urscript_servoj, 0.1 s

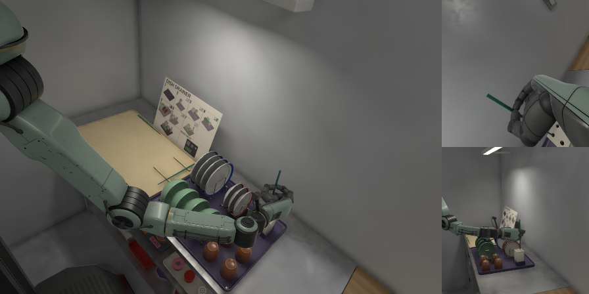R joints 46 30 62 77 -55 7, 735 -337 1039, 69 71 -16, 71 -70 -6, 0, tips 23 45 128, 26 65 131, 8 53 80, -13 50 71. Torso joints 704. Base. Camera 60 -622 1729, 59 51 -63, 74 -65 16
servoj([0.7941, 0.5310, 1.0809, 1.3421, -0.9557, 0.1184])
rq_move(255)
set_thumb([0.023, 0.045, 0.128])
set_index([0.026, 0.065, 0.131])
set_middle([0.008, 0.053, 0.080])
set_ring([-0.013, 0.050, 0.071])
set_torso([0.704])
set_base([0.000, 0.000, 0.0000])

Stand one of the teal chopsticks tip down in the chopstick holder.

servoj([0.7973, 0.5284, 1.0714, 1.3497, -0.9553, 0.1045])
set_thumb([0.023, 0.048, 0.127])
set_index([0.026, 0.062, 0.130])
set_base([0.000, 0.000, 0.0005])
